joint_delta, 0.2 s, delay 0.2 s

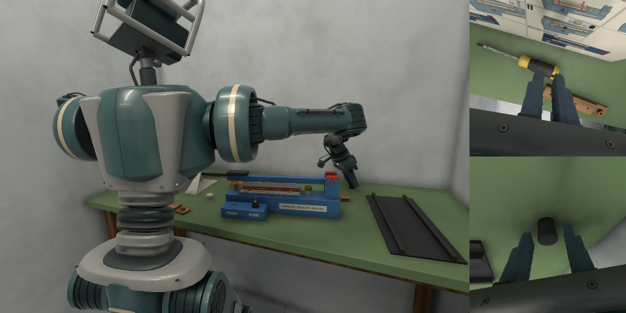R joints 87 58 -109 62 -108 66 -94, 535 -575 25, 12 -41 -91, 96 29 -1, 36. L joints 109 53 -103 110 -78 89 -133, 426 230 185, 0 0 -100, -16 -99 0, 11. Torso joints 358. Base. Camera -505 -336 391, 94 24 -23, 23 -97 -6

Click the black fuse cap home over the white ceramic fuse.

R495498500497500496502500
